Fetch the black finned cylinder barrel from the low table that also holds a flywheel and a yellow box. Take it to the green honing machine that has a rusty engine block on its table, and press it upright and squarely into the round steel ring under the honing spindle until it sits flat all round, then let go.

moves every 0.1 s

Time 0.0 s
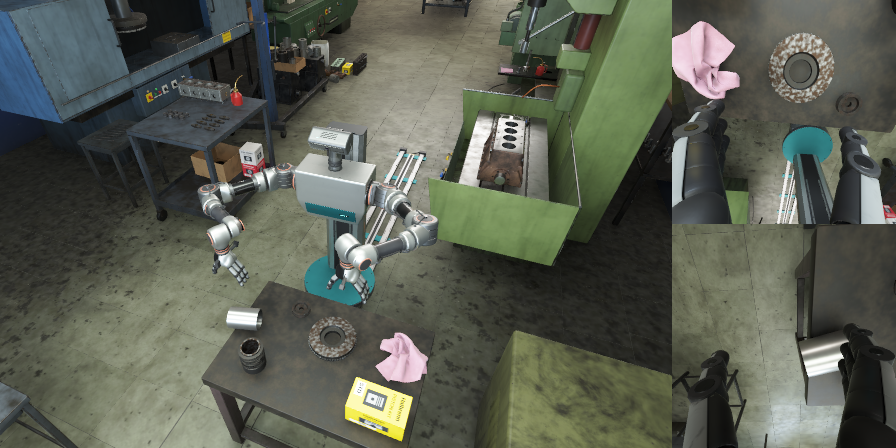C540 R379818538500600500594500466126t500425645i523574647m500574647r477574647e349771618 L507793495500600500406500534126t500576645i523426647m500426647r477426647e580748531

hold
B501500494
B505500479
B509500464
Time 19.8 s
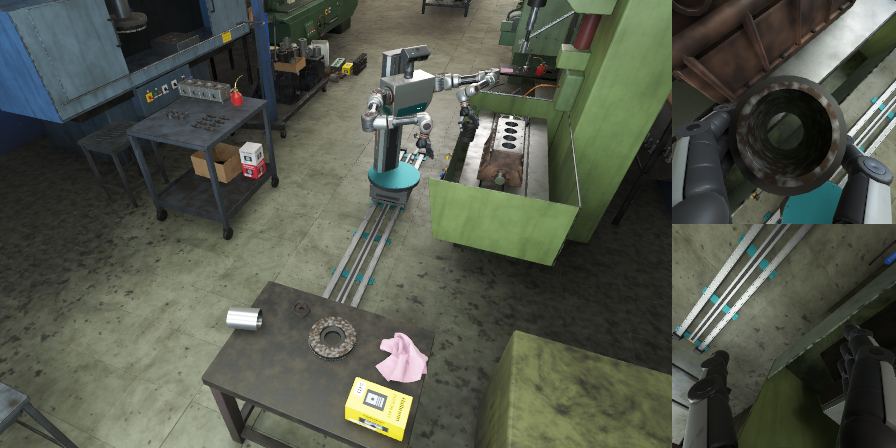C540 R632819785500600500585500552126t500425645i523574647m500574647r477574647e551771812 L722808868522582447408500461089t500557644i523454647m500450647r477454647e770753955

B471538574
B475537570
B479535565
B483533560
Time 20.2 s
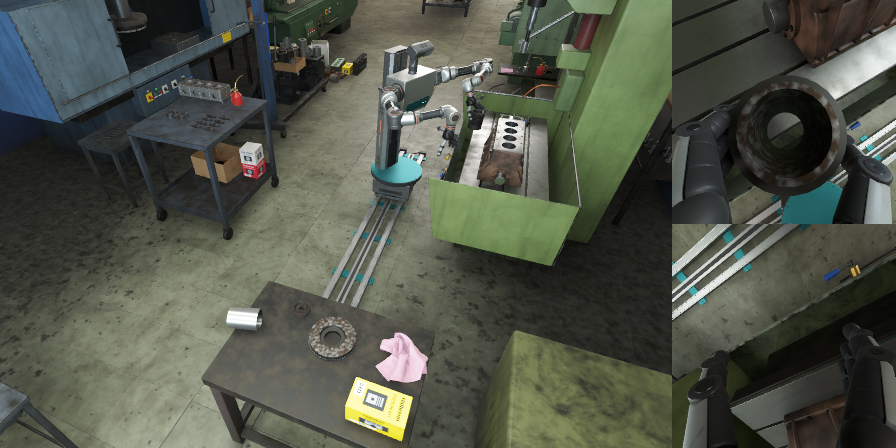C540 R675819812500600500572500569126t500425645i523574647m500574647r477574647e590771820 L745809912533582453419500442089t500557644i523454647m500450647r477454647e773753999

B487529555
B489526549
B492522542
B494518535
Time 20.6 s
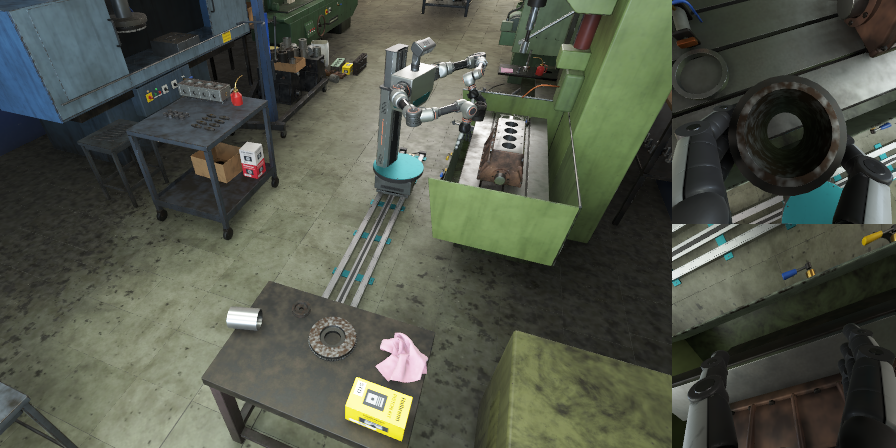C540 R703819833500600500561500579126t500425645i523574647m500574647r477574647e618771829 L758809943540582459429500430089t500557644i523454647m500450647r477454647e770753999

B496514527
B498511520
B499507512
B499503505
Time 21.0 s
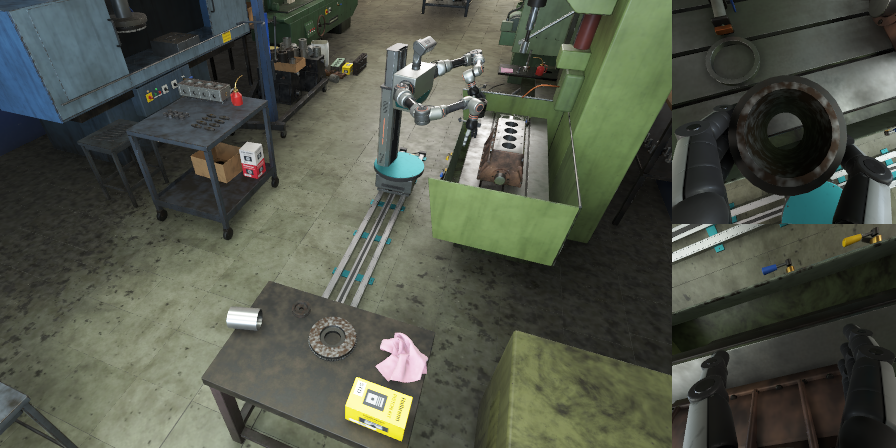C540 R715819843500600500555500583126t500425645i523574647m500574647r477574647e630771833 L762809957542582462433500426089t500557644i523454647m500450647r477454647e768753999

hold
hold
hold
hold
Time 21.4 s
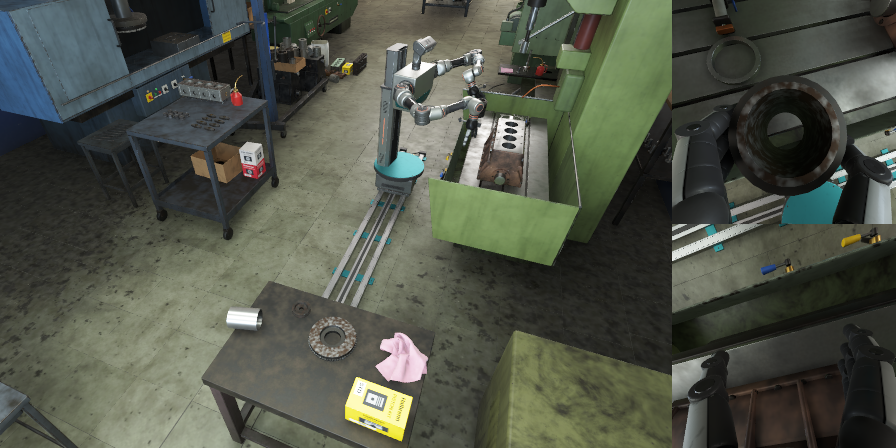C540 R715819843500600500555500583126t500425645i523574647m500574647r477574647e630771833 L762809956542582462433500425089t500557644i523454647m500450647r477454647e768753999

hold
hold
hold
hold
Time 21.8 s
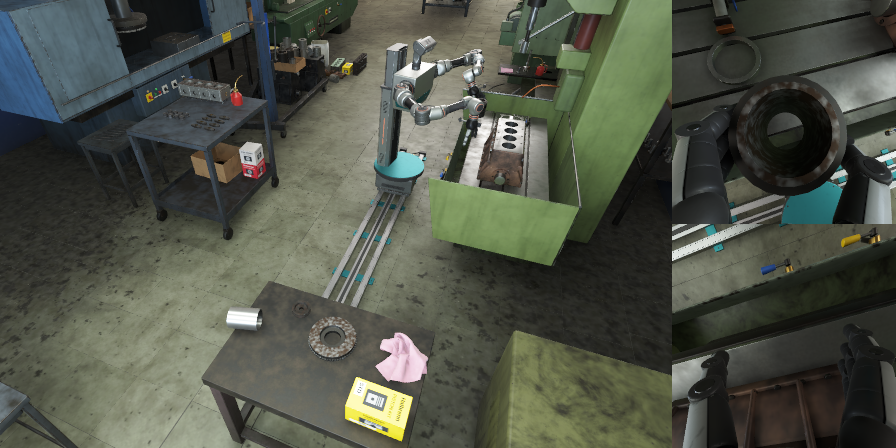C540 R715819843500600500555500583126t500425645i523574647m500574647r477574647e630771833 L762809957542582462433500425089t500557644i523454647m500450647r477454647e768753999

L509495501500500500500
L521496500
L534497499501500499500
L544497498
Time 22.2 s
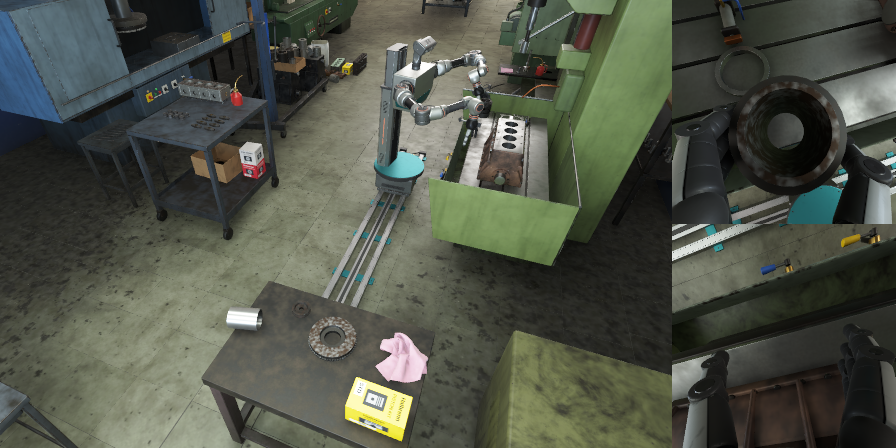C540 R715819844500600500555500583126t500425645i523574647m500574647r477574647e630771833 L774809956543583463433501426089t500557644i523454647m500450647r477454647e768754999

L550496497501500499500
L552496498501500499500e500503500
L552496498e501503496
L552496498500500499500e502504494
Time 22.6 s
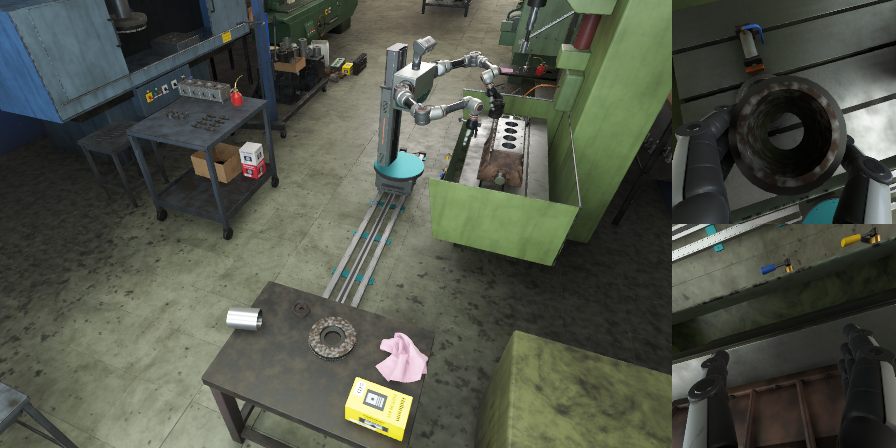C540 R715819844500600500555500583126t500425645i523574647m500574647r477574647e630771833 L797810954543583465433503426089t500557644i523454647m500450647r477454647e768757999

L550497498e503505491
L545501498e503504491
L527508498
L509512499
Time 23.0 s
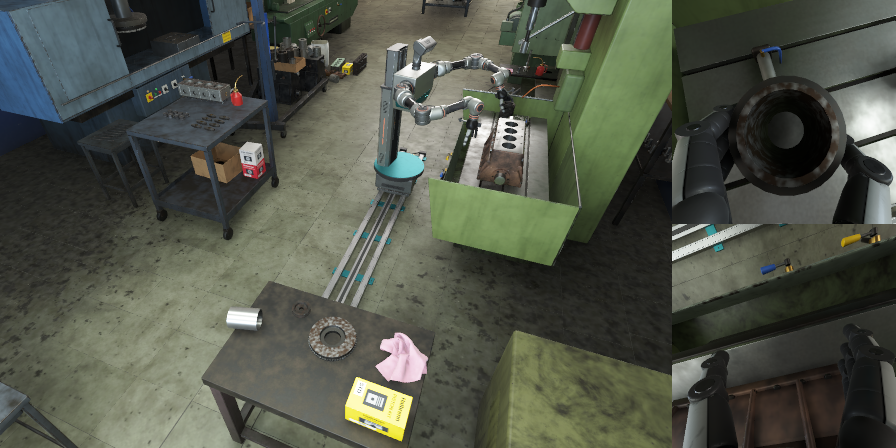C540 R715819844500600500555500583126t500425645i523574647m500574647r477574647e630771833 L814815953543583465433503426089t500557644i523454647m500450647r477454647e769760999

L499506500
L497497501
hold
hold
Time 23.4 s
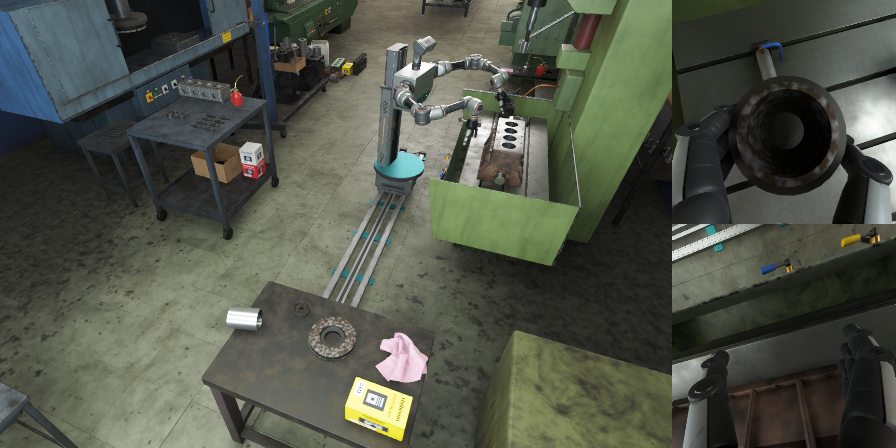C540 R715819844500600500555500583126t500425645i523574647m500574647r477574647e630771833 L814817953543583465433503426089t500557644i523454647m500450647r477454647e770761999

hold
hold
L497493500
L496492500
hold
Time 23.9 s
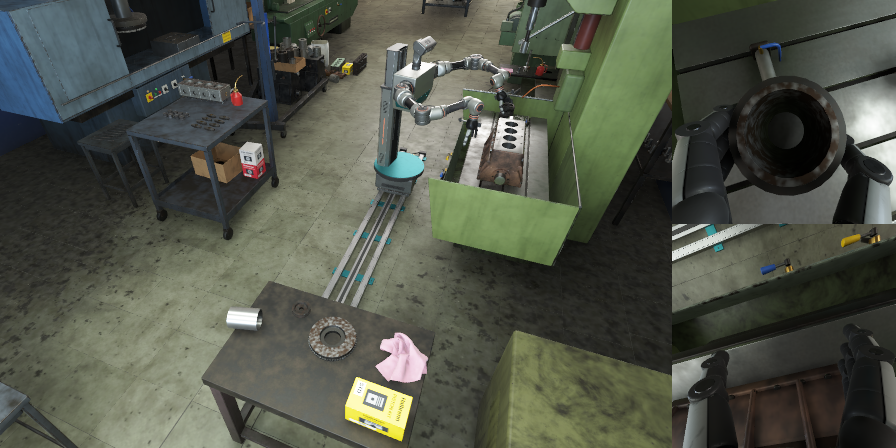C540 R715819844500600500555500583126t500425645i523574647m500574647r477574647e630771833 L814816953543583465433503426089t500557644i523454647m500450647r477454647e770761999

hold
hold
L499498501
L500502501
L499506501
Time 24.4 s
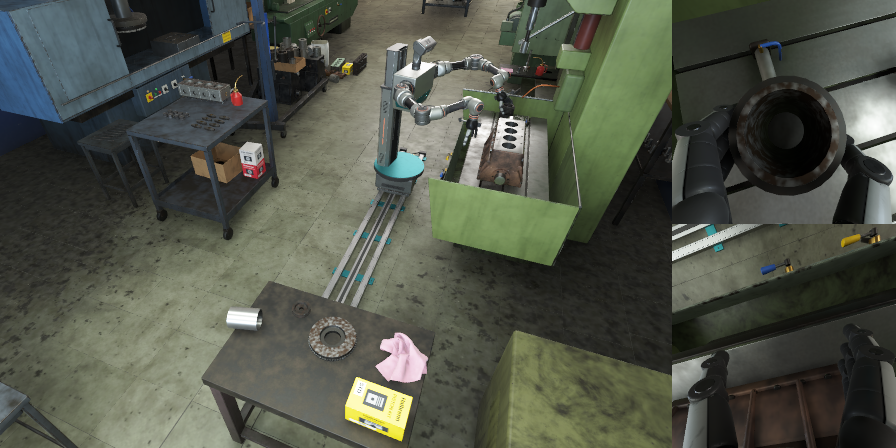C540 R715819844500600500555500583126t500425645i523574647m500574647r477574647e630771833 L814818953543583465433503426089t500557644i523454647m500450647r477454647e770762999

L498507501
L498507502
L498505501
L498504501
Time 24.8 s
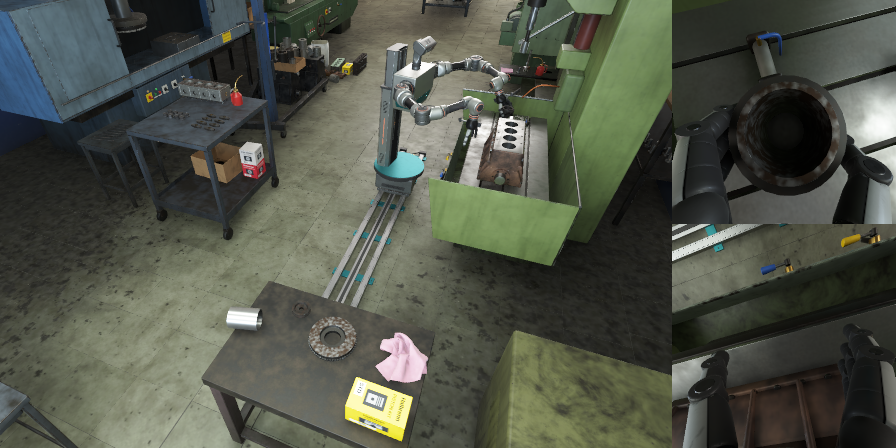C540 R715819844500600500555500583126t500425645i523574647m500574647r477574647e630771833 L814822953544583464433503426089t500557644i523454647m500450647r477454647e770764999

L498506502
L498506502
hold
hold
L499508501501499501500t500486501i500508500m500508500r500507500
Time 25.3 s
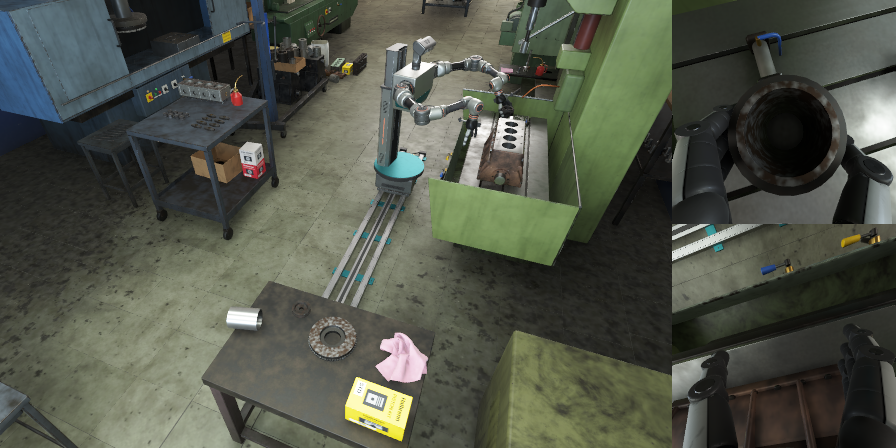C540 R715819844500600500555500583126t500425645i523574647m500574647r477574647e630771833 L814823953544582464433504426089t500557644i523454647m500450647r477453646e770764999

L499506501t500501500i500501500m500501500r500501500
L499504501i500499500m500499500r500499500
L500503501500500501500t500502500i500499500m500499500r500499500
L499502501t500501500i500498500m500498500r500498500
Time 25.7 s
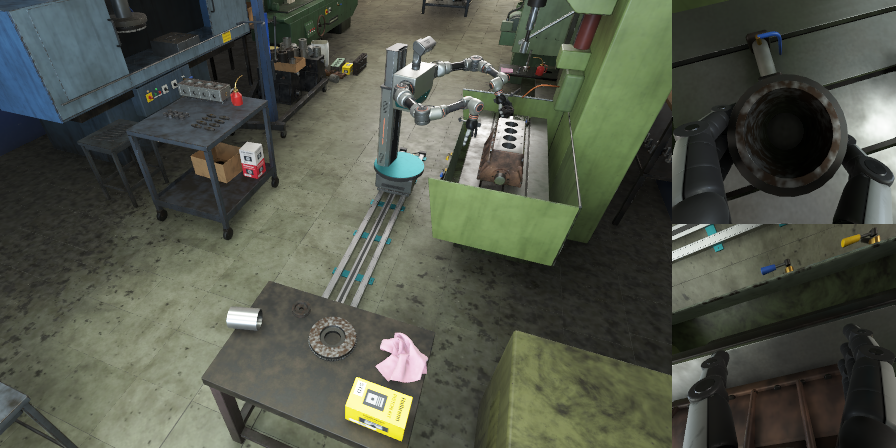C540 R715819844500600500555500583126t500425645i523574647m500574647r477574647e630771833 L814823953544583465433504426094t500559644i523451647m500448647r477451646e770764999

L499500501t500502500i500497500m500497500r500497500
Lt500506500i500489500m500492500r500490500
L500498501t500510500i500485499m500488500r500486500
L497490503t500513501i500482500m500483500r500486501
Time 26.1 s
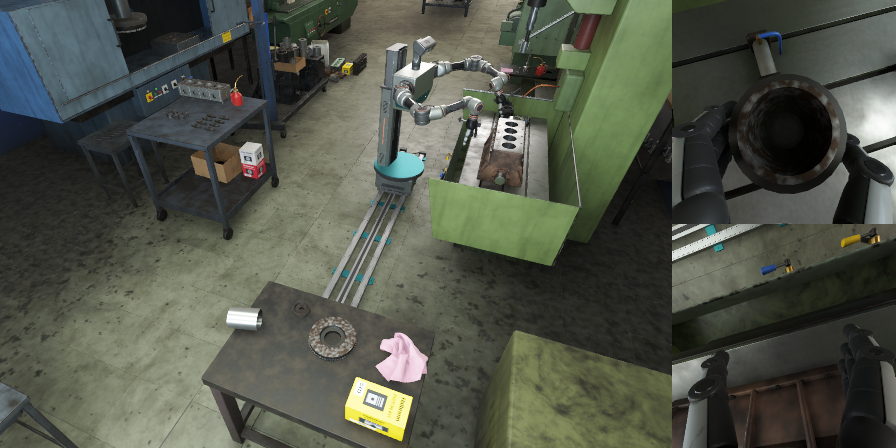C540 R715819844500600500555500583126t500425645i523574647m500574647r477574647e630771833 L814822953544583465433504426111t500566644i523439647m500438647r477440647e770764999

L494481505t500513500i500485500m500490501r500483500
L489470509m500493500
L484461513t500504500i500496500m500496500
L476461518t500500501e491483521
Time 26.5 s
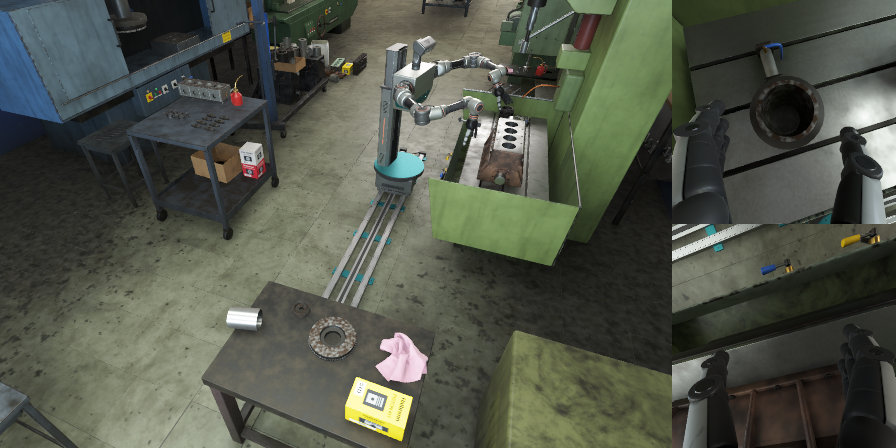C540 R715819844500600500555500583126t500425645i523574647m500574647r477574647e630771833 L808808958544583465433504425126t500577645i523426647m500427647r477426647e768760999

L470466523e489485525
L468471526t500499500e488491527
L468476525e488494526
L474482520e490495520
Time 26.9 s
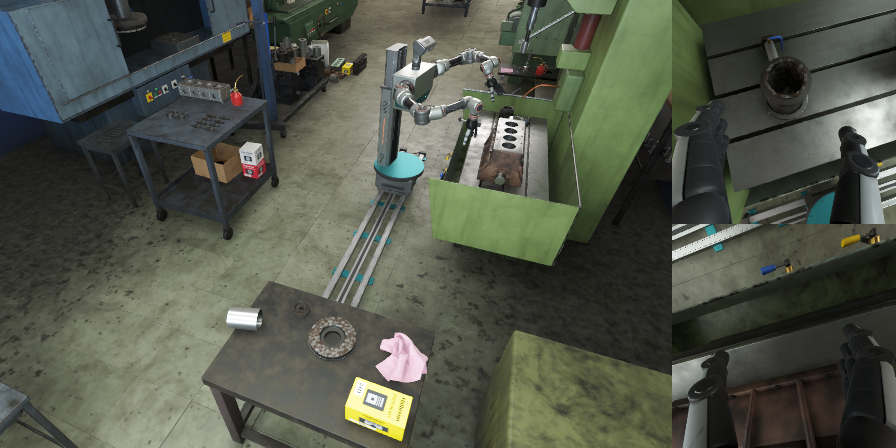C540 R715818844500600500555500583126t500425645i523574647m500574647r477574647e630771833 L794796969544582464433504425126t500575645i523426647m500426647r477426647e763755999

L482488514
L491495508
hold
L500500500
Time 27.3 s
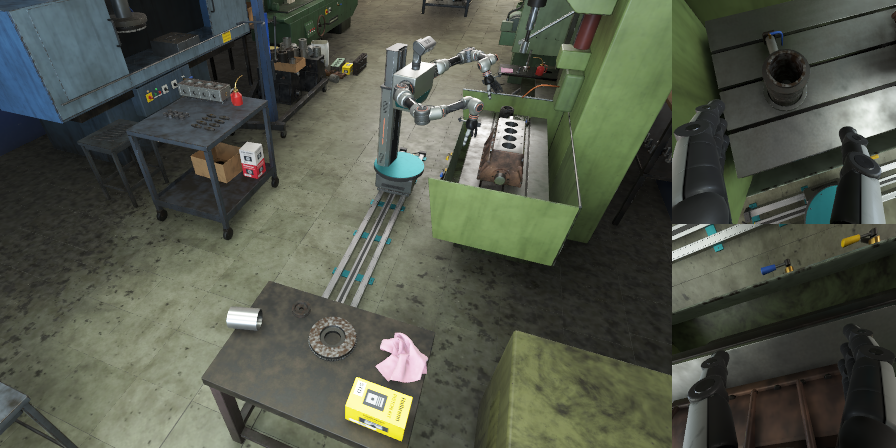C540 R715819844500600500555500583126t500425645i523574647m500574647r477574647e630771833 L791794972544583465433504425126t500576645i523426647m500426647r477426647e761754999

hold
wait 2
L501501500
L502502500
hold
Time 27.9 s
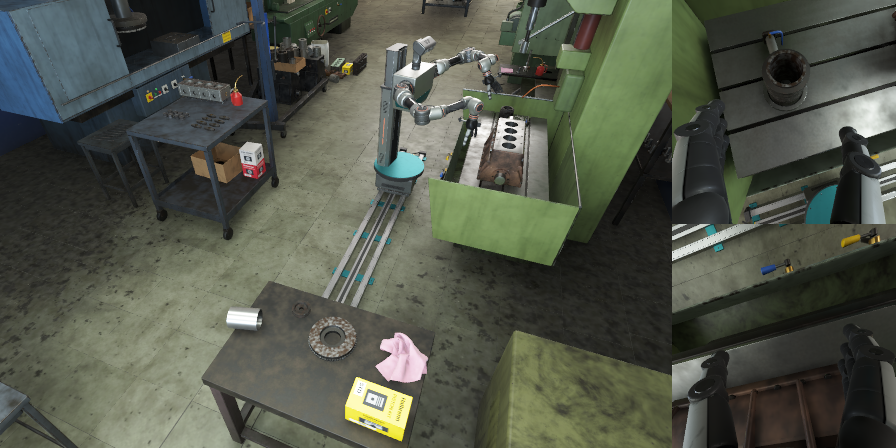C540 R715819844500600500555500583126t500425645i523574647m500574647r477574647e630771833 L791794972544583465433504426126t500576645i523426647m500426647r477426647e761754999

hold
hold
hold
hold
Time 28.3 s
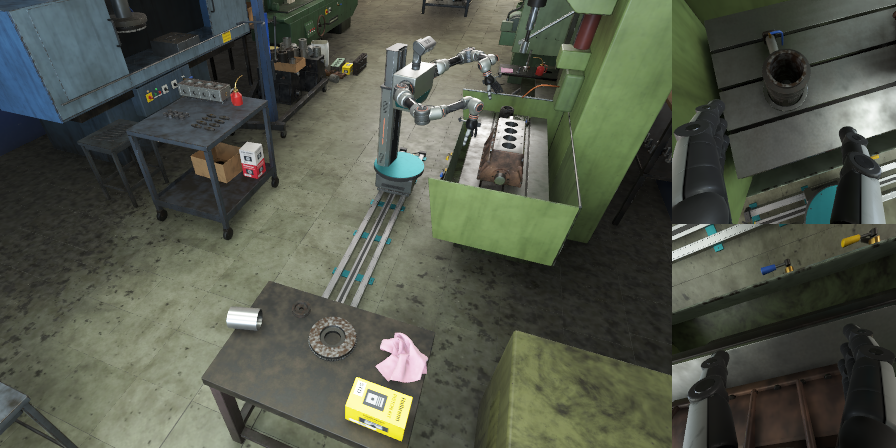C540 R715819844500600500555500583126t500425645i523574647m500574647r477574647e630771833 L791794972544583465433504426126t500576645i523426647m500426647r477426647e761754999

hold
hold
hold
hold
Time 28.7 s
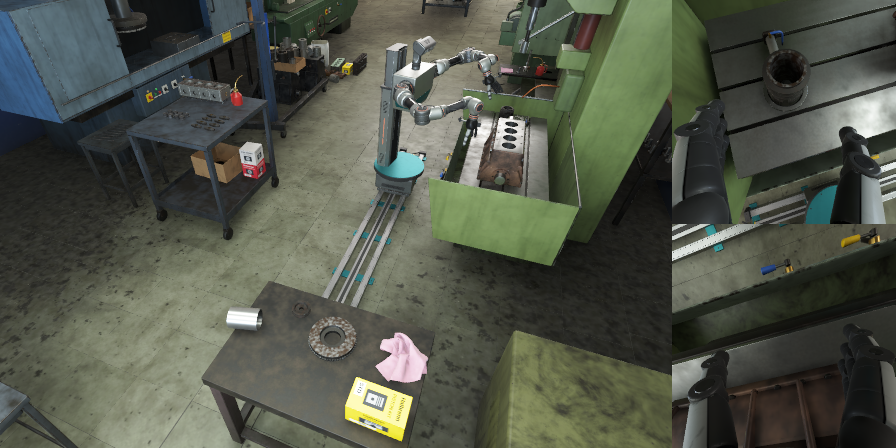C540 R715819844500600500555500583126t500425645i523574647m500574647r477574647e630771833 L791794972544583465433504425126t500576645i523426647m500426647r477426647e761754999

done
